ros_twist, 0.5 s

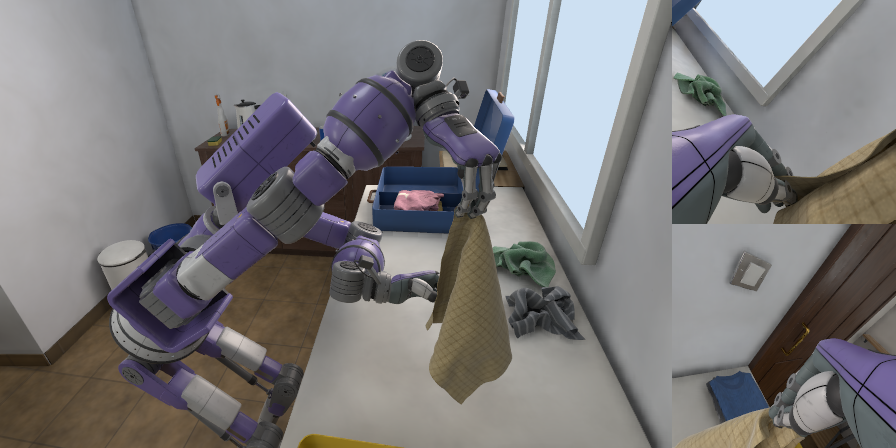R 622 -131 412, 8 -11 -99, 61 -78 14, 0, tips 14 46 124, 22 49 125, 6 54 126, -13 47 122. L 620 -87 170, 81 -54 -21, -55 -83 0, 0, tips 15 -43 125, 22 -53 126, 3 -47 125, -13 -47 121. Base. Camera 555 -680 690, -23 84 -49, 97 22 -7

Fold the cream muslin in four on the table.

right_twist: {linear: {x: 0.000, y: 0.000, z: 0.000}, angular: {x: 0.00, y: 0.00, z: 0.00}}
right_gripper: {position: 0.000}
right_thumb: {thumb_x: 0.000, thumb_y: 0.000, thumb_z: 0.000}
right_index: {index_x: 0.000, index_y: 0.000, index_z: 0.000}
right_middle: {middle_x: 0.000, middle_y: 0.000, middle_z: 0.000}
right_ring: {ring_x: 0.000, ring_y: 0.000, ring_z: 0.000}
left_twist: {linear: {x: 0.000, y: 0.000, z: 0.000}, angular: {x: 0.00, y: 0.00, z: 0.00}}
left_gripper: {position: 0.001}
left_thumb: {thumb_x: 0.000, thumb_y: 0.000, thumb_z: 0.000}
left_index: {index_x: 0.000, index_y: 0.000, index_z: 0.000}
left_middle: {middle_x: 0.000, middle_y: 0.000, middle_z: 0.000}
left_ring: {ring_x: 0.000, ring_y: 0.000, ring_z: 0.000}
cmd_vel: {linear: {x: 0.000, y: 0.000}, angular: {z: 0.000}}
